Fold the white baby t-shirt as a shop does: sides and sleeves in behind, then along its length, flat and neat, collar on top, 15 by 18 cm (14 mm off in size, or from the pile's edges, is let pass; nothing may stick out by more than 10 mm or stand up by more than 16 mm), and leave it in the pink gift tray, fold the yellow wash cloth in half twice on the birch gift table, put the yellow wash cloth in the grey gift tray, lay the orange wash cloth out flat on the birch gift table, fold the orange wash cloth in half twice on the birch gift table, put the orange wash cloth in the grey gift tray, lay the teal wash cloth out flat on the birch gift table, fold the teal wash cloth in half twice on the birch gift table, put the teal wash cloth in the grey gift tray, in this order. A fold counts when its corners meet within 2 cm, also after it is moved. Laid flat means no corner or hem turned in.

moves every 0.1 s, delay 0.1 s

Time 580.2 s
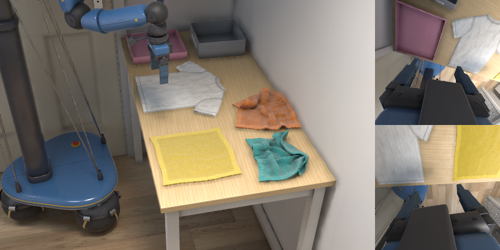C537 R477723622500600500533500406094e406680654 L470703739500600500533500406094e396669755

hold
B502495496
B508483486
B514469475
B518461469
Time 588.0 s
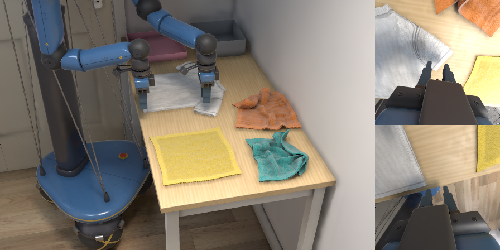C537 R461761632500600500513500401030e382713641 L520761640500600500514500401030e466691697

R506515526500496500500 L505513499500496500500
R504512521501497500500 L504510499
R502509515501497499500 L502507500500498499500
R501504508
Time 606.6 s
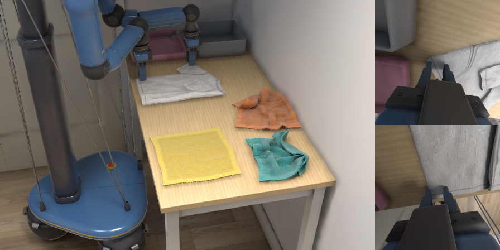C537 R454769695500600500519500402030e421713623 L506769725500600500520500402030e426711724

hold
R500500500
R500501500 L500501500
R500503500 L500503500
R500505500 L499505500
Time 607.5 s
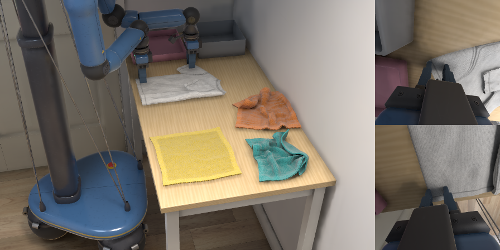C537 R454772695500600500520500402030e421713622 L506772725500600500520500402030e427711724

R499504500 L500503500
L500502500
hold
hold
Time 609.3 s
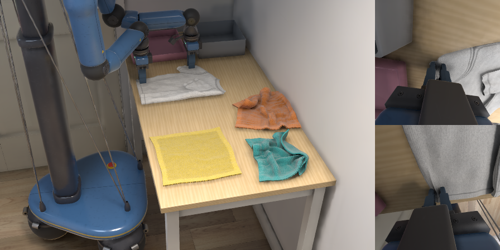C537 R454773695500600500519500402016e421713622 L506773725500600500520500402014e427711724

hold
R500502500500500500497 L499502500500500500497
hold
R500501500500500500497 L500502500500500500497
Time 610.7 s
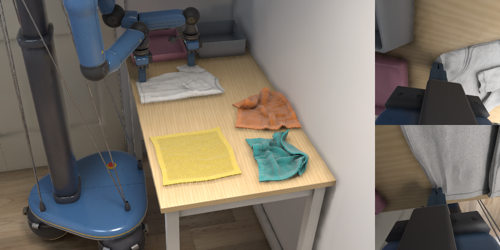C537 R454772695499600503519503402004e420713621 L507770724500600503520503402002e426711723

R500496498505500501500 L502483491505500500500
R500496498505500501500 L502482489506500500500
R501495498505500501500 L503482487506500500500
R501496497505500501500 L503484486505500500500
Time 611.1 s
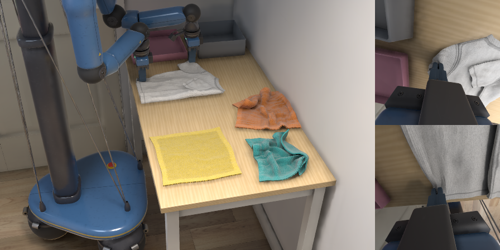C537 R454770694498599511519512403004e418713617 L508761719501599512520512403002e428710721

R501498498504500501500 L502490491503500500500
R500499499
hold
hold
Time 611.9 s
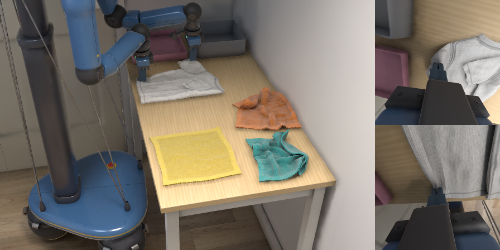C537 R455770693497599515519515403004e417713615 L508759717501599515520515403002e429710720

R501497495506500501500 L504486480506500500500
R501496494507500501500 L504486477507500500500
R501496495507500501500 L505489475507500500500
R501497495507500501500 L506492474507500500500
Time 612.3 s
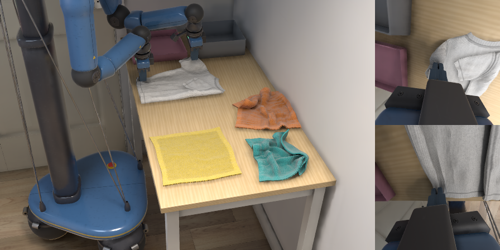C537 R455768691495597524519524405004e415713611 L510753708501597525520524405002e433709716

R501498494507500502500 L506495474507500500500
R501498494507500502500 L505499473507500500500
R501499495507500501500 L505502473507500500500
R501500495507500501500 L505504475507500500500
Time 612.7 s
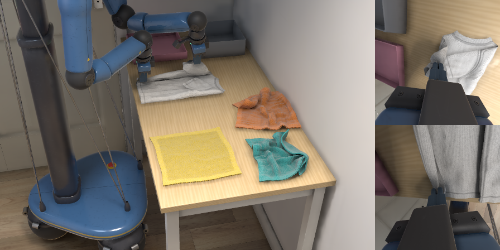C537 R456767689493594534518535408004e411713607 L512752696501594535520535408002e438706709

R501500495507500501500 L505507477507500500500
R501500495506500501500 L504510478506501500500
R501501496506500501500 L504512480506501500500
R501502496506500501500 L504514482506500499500
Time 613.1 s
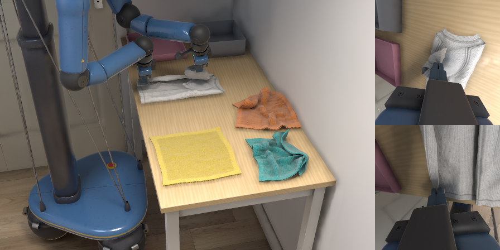C537 R456767686492590543518544412004e406712604 L514756686501589545519544412002e444701701

R501502497506500501500 L503514484505500499500
R500503497506500501500 L503515487505500500500
R500503498505500501500 L502515490505500500500
R500503498504500501500 L502514491505500500500
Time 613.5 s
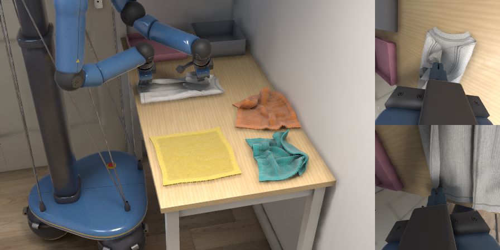C537 R456769685490586551517552416004e403711603 L516762679501585553520552417002e450696693

R500502499504500501500 L502513493504500500500
R500502499504500501500 L502512495503500499500
R500501499503500501500 L500508497502500499500
L500503498501500500500
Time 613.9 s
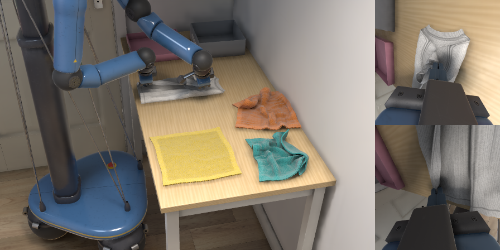C537 R456770685489582556516557419004e401711603 L516768677502581558520557420002e456688686

hold
hold
L499500501
hold
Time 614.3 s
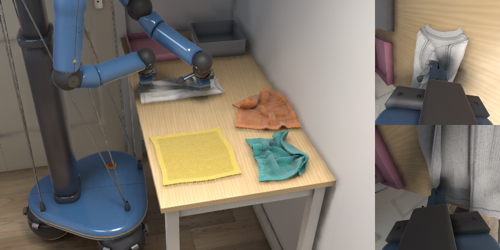C537 R456770685489582556516557420004e401711603 L516768676502581559520557420002e457686685

hold
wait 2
R500499500500500500520 L500499498500500500522
R500498499 L501498496
R500497498 L501497496
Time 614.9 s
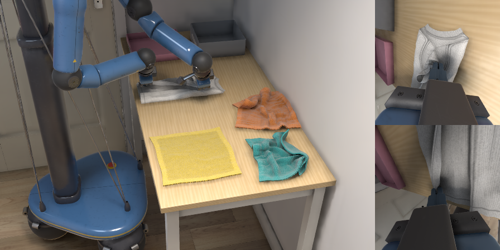C537 R456769684489582556516557420004e400711603 L516768676502581559520557420002e457686684

R500497498 L501497496
R500498498 L501498496
R500499497 L501498496
R501499495 L501497493498500500500
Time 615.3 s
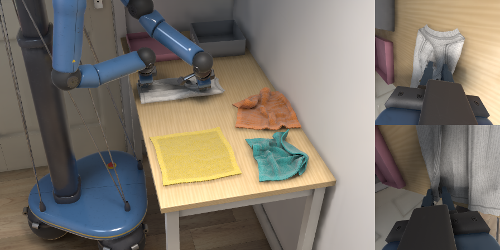C537 R457768683489582556516557420024e400711603 L517767674502581559520557420024e458684683

R502498493 L502496489496500499500
R502496489 L502494488494501499500
R503495486 L502493489492501499500
R503494484498500500500 L501492494490500499500
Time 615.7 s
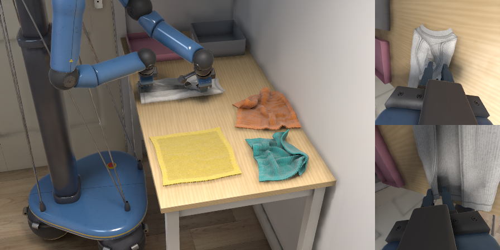C537 R457767679489582557516558420024e398710603 L517765670503585553520551416024e457685683

R503493485495500499500 L500491498488500500500
R502492485493500499500 L499491500488500500500
R502492486493500498500 L498491501489500500500
R502492487493500498500 L498492500489500500500
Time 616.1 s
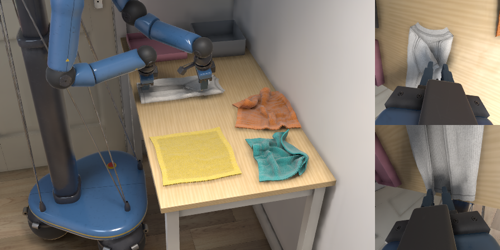C537 R458764673490586550517551416024e395710603 L517761668503593537520536409024e451694691

R501491488492500499500 L498493500489500500500
R501491489493500499500 L498494500489500501500
R501492491494500498500 L498495500490500501500
R500494494495500499500 L498496499493500500500
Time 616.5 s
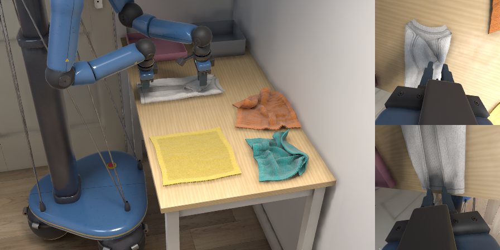C537 R459760667492591541518542411024e395709603 L516758668502598521520520404024e447699697

R499496496496500500500 L498497500495500500500
R500497498
L500500500
hold
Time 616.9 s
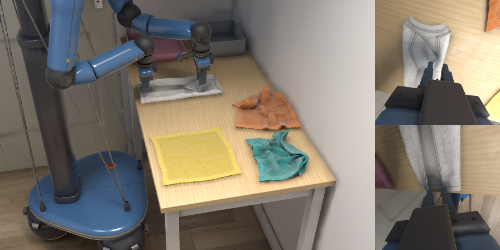C537 R459758666492593537518538409024e396710603 L516757668502599515520514403024e445700700

hold
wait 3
R499500501
hold
hold
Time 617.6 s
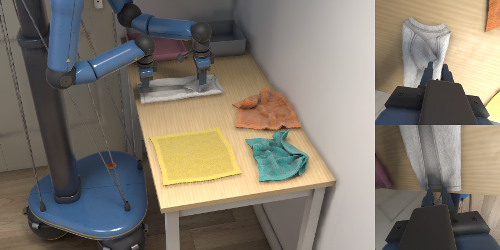C537 R459759666492593537518538409024e396710602 L516757668502599515520514403024e445700700

hold
R500500500500500500497 L497499518499506501500
L494499536497511501500
L492499543497513501500
R500499502 L492498541497514501500
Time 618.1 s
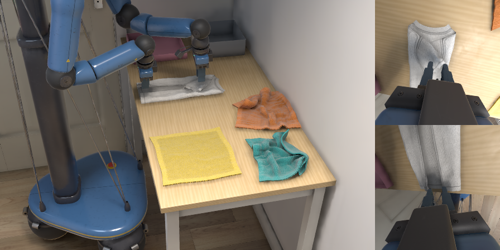C537 R459759666492593537518538409024e396710602 L515757676503599513511512401024e442703705

R499500506498500499497 L493499539497514502500
R498501511496500499500 L493499537498513502500
R497501518494500499497 L494499534498513502500
R496502523492500498500 L495499531497513502500
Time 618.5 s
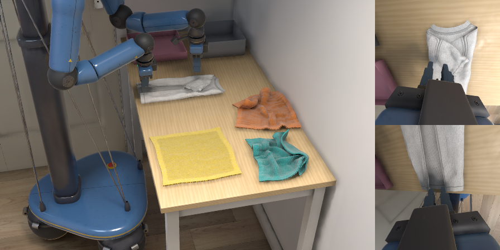C537 R458759669493594534518535408018e398710602 L512756693502600507490508401024e435708714

R495504527490500498497 L496499527497513501500
R495506528490500498500 L495500524497513501500
R495509528491500498497 L496500519498513501500
R494513526492500499500 L498499513498514501500
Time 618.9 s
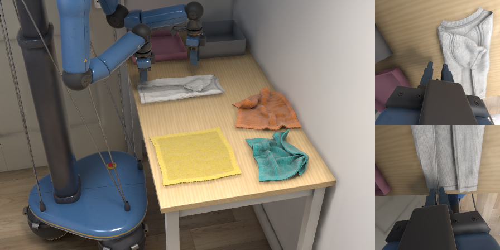C537 R457761680496598521519521404012e410712606 L510756706501600502471502404024e431709719

R496517519494500499500 L498499509499514501500
R498518510496500499500 L498500507500513501500
R499516502 L498500506500513501500
R500513497 L499500506500514500500
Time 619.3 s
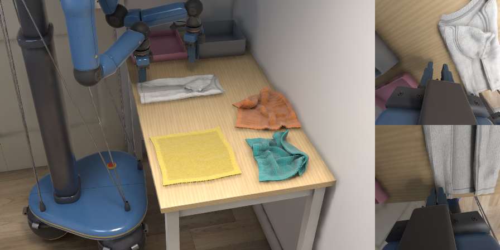C537 R455768688498599510519511402007e416713613 L509756710500600500451500413024e430710720

R501507495500500500503 L499500505500514500500
R501502495500500500503 L499500505500514500500
R501501493500500500497 L499499505500514500500
R502501491500500500497 L499499505500513500500
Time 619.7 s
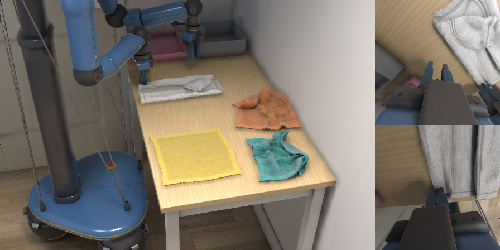C537 R455771687498599510519510402010e416713612 L508756713500600500434500425024e430710721

R502500488 L499500504500513500500
R502499487 L499500503500514500500
R503500486 L499499503500514499500
R503500486 L499499503500514499500
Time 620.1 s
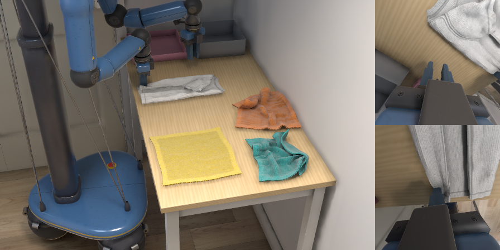C537 R456771681498599510519511402001e413713608 L508756715500600500418500443024e429710721

R503500488 L500500503501514500500
R503500489 L500500502501513500500
R504498490498500499500 L500500501500513500500
R505496492495500499500 L499500502500514500500
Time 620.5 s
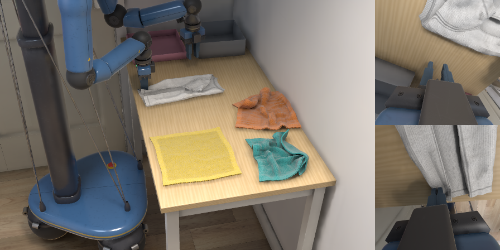C537 R457772677498599510519511402005e411713607 L508756716500600500409500459024e429710722

R506494494493500499500 L499500501500514500500
R508491496493500499500 L500500501500512500500
R509491499495500499500 L500500500500507500500
R510493500 L500500500500503500500
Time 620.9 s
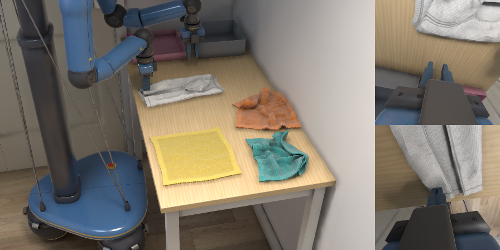C537 R460769674499600502519502402005e412713609 L508756716500600500402500478024e429710722

R510495500
R510496501
R508497502
R506498502
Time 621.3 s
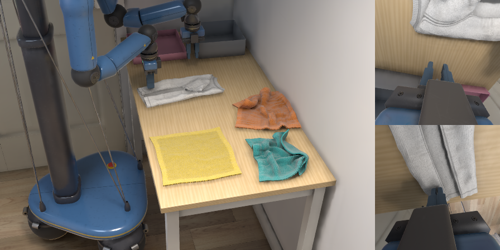C537 R465767674500600500519500402005e415713612 L508756716500600500402500481024e429710722

hold
hold
hold
R504496496500497500526 L502499499500500500506
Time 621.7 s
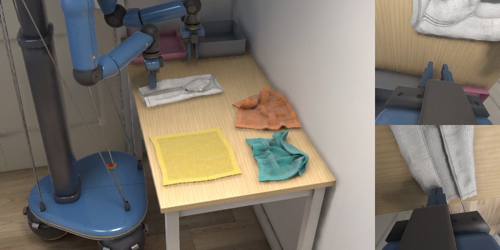C537 R466766674500600500519500402005e415713613 L508756716500600500402500481024e429710722

R509490492500495500500 L505498499
R515485487500492500500 L509498498
R519482484500489500500 L511497497500501500500
R522480484500488500500 L513497496
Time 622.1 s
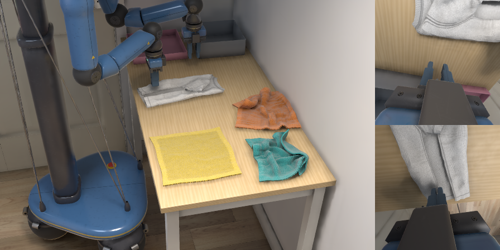C537 R470762671500600500527500404005e415713613 L510756716500600500402500481026e431710721

R524482486500487500500 L514497496500501500500
R525486492500486500500 L514497496500501500500
R526491498499485499500 L515496496500501500500
R526493500499485499500 L515496496500501500500
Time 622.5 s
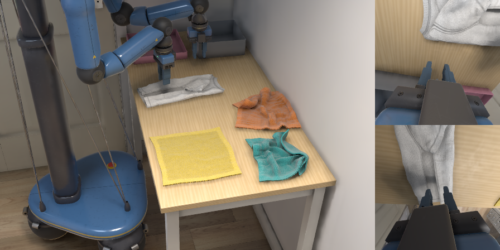C537 R480755665499600501545501411031e419713617 L516754714500600500402500482030e437708721

R525494501500486500500 L515496496500501500500
R525494502500486500500 L514497496500501500500
R526494502500486500500 L514497496500501500500
R527495502500486500500 L515496496
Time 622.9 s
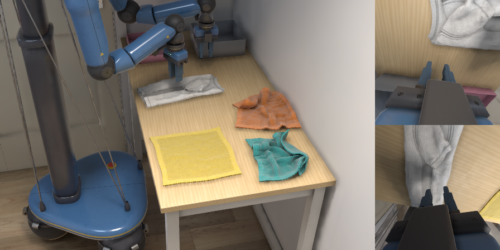C537 R493752666500600500566500425031e430712624 L523753712500600500401500484030e445704719

R528495502500486499500 L515496496500501500500
R528495503500486499500 L515497496
R528496503499486500500 L514497496500501499500
R529496504499486500500 L514496496500502499500
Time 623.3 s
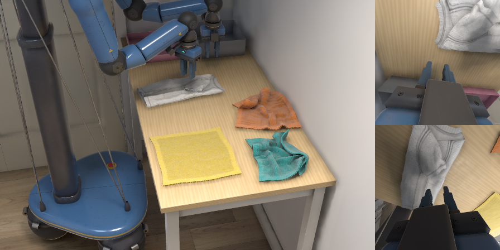C537 R504750666500600500579500439031e437711627 L529752710500600500401500485030e450701719

R529496504500486500500 L515496496
R530496504500486499500 L514497496
R531497504500486499500 L514497496500501500500
R531497505500486500500 L515496496
